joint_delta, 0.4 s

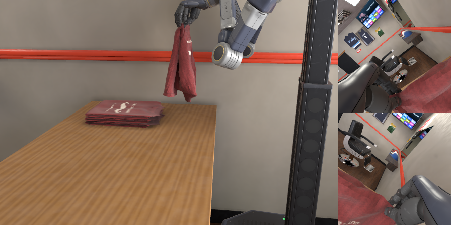R joints 37 31 -42 132 15 -92 16, 474 -171 1267, 40 5 -91, 91 11 40, 0, tips 21 36 125, 22 53 126, 2 48 126, -13 47 122, -27 49 109. L joints -17 34 -34 121 -33 -109 36, 452 27 1268, 41 4 -91, -91 -10 -41, 2, tips 12 -35 125, 21 -51 126, 3 -53 127, -13 -49 122, -28 -49 109. Torso joints 790. Base. Camera 105 1510 1309, 25 -93 -28, -97 -26 0

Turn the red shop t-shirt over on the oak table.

R493515508501507488507499t499537481i497475487m503489493l500501500 L496513507501503489492498t509460480i497522489m502514493r501502499l500499500 T456 B500500500
